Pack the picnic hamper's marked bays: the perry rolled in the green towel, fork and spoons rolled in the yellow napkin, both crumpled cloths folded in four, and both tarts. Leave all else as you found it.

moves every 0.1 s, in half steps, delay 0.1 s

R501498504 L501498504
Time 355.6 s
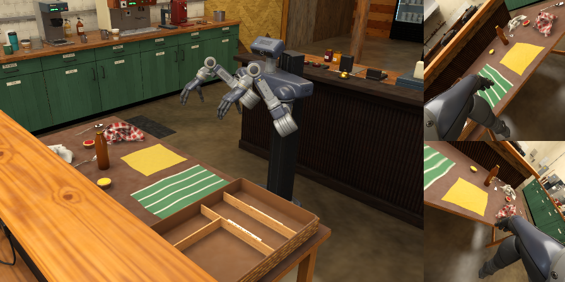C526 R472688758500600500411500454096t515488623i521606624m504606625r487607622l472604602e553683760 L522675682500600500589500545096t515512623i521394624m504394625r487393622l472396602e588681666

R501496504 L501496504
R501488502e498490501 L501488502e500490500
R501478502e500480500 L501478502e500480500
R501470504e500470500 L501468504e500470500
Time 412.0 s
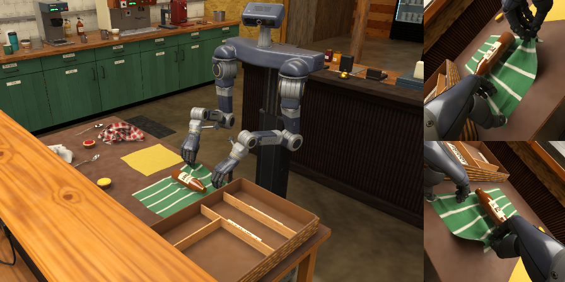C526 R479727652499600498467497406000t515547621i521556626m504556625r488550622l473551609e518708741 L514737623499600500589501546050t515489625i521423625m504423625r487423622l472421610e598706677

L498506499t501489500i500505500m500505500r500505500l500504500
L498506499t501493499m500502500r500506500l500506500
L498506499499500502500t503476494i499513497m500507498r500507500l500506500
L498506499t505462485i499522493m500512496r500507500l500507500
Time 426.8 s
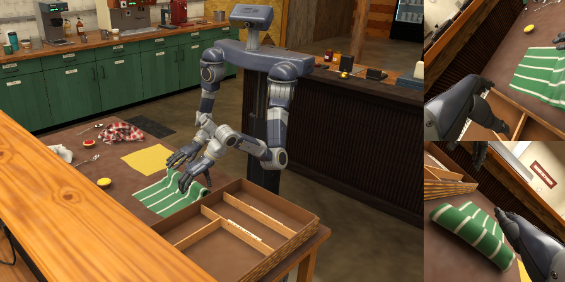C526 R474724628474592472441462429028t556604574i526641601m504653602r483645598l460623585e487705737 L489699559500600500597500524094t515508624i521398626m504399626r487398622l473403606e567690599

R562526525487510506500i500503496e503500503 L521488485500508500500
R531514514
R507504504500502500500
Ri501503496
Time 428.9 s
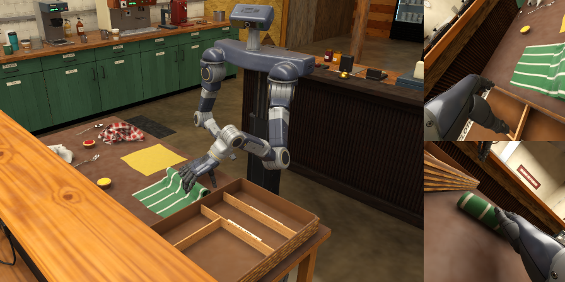C526 R484740629467588466439452437029t556604574i526643598m504653602r483645598l460623585e488705737 L493697556500600500598500518094t515508624i521398626m504399626r487398622l473403606e569689597

R477500478i501502494
R477498478i500501498
R479496479i500500502
R477498480
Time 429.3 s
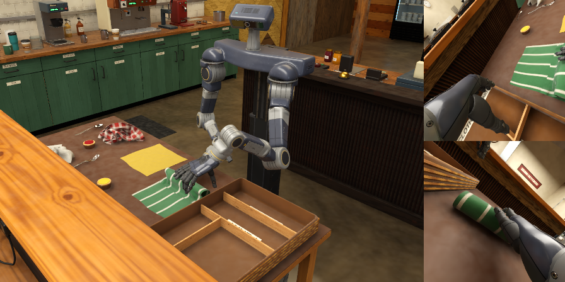C526 R478741624467588467438453437030t556604574i527644594m504653602r483645598l460623585e492706735 L493697555500600500598500518094t515508624i521398626m504399626r487398622l473403606e569689597

R477498480i499498504
R477498480i500500501
R477498478
R478498477
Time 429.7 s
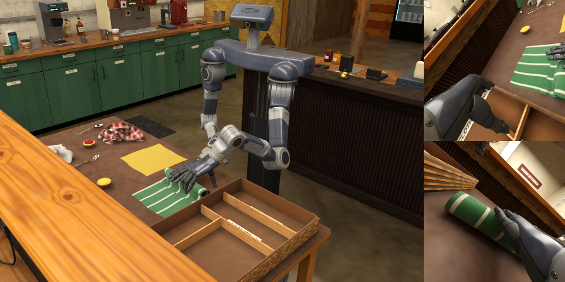C526 R474740619467588467438453437029t556604574i527643597m504653602r483645598l460623585e496707732 L493697555500600500598500518094t515508624i521398626m504399626r487398622l473403606e569689597

R477498480
R477498480t500500501
R477498480
R479498479
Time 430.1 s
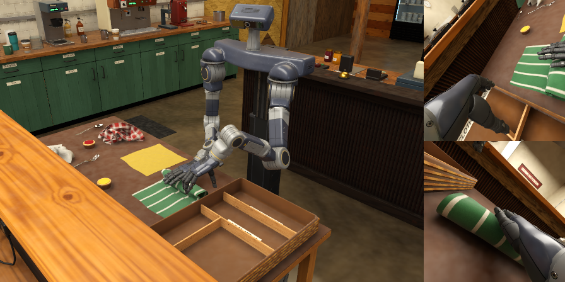C526 R469740614467588467438453437029t556604574i527644597m504653602r483645598l460623585e500708727 L493697555500600500598500518094t515508624i521398626m504399626r487398622l473403606e569689597

R477498480
R480498483t501500500
hold
Rt499500500
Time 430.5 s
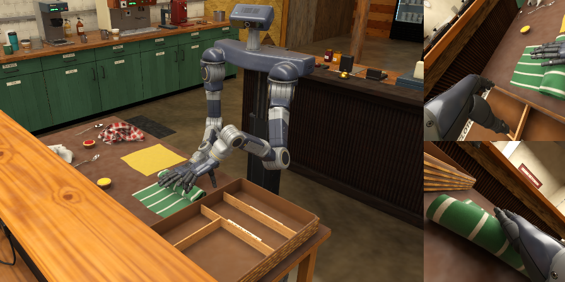C526 R464740609467588467438453437030t557603575i527644597m504653602r483645598l460623585e504708722 L493697555500600500598500518094t515508624i521398626m504399626r487398622l473403606e569689597

R501498502t497501500
Rt496502500
Rt499501500
hold
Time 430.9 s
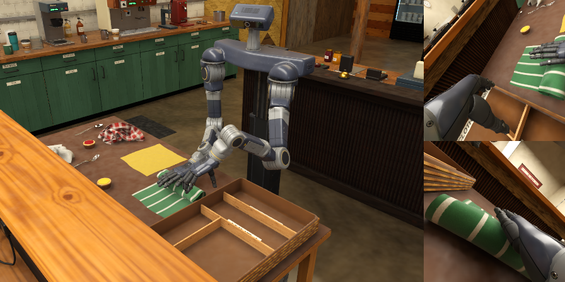C526 R463740609467588467438453437029t554604575i527644597m504653602r483645598l460623585e504708722 L493697555500600500598500518094t515508624i521398626m504399626r487398622l473403606e569689597

Rt499500500
Rt501499500
Rt501500500
R498502501
